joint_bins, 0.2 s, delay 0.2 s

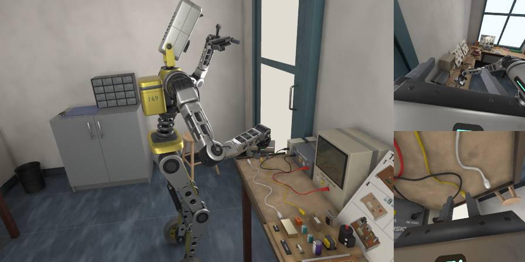R joints 8 41 -20 102 58 -69 -36, 425 -225 48, 28 41 -87, -83 55 0, 28. L joints 63 39 -13 110 -64 73 -24, 390 101 588, 10 -99 -12, -98 -8 -16, 110. Torso joints 458. Base. Camera -144 -1227 666, 21 90 -37, 96 -26 -9

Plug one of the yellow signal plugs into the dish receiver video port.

135 117 119 123 117 128 134 66 128 128 128 128 128 128 129 255 128 128 128 128
